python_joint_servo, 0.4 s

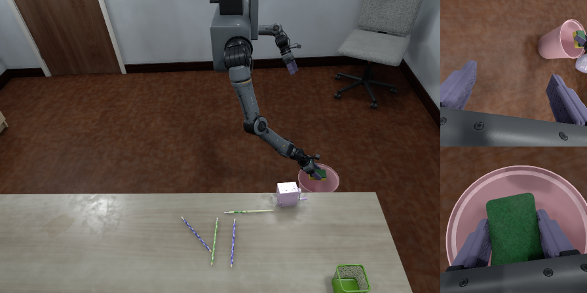R joints 12 17 -49 45 14 -12 -132, 495 -252 293, 68 -1 -73, -1 -100 0, 60. L joints -32 45 23 120 -64 -14 -106, 349 349 611, 44 -43 -79, -27 -90 34, 94. Torso joints 194. Base. Camera 178 -1547 1768, -14 70 -70, 99 12 -7
right.servo_j([0.205, 0.303, -0.857, 0.790, 0.237, -0.213, -2.312])
right.gripper.move(0.060)
left.servo_j([-0.566, 0.791, 0.404, 2.090, -1.118, -0.248, -1.850])
left.gripper.move(0.094)
torso.move(0.194)
base.move(0.000, 0.000, 0.000)

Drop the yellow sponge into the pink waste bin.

right.gripper.move(0.094)
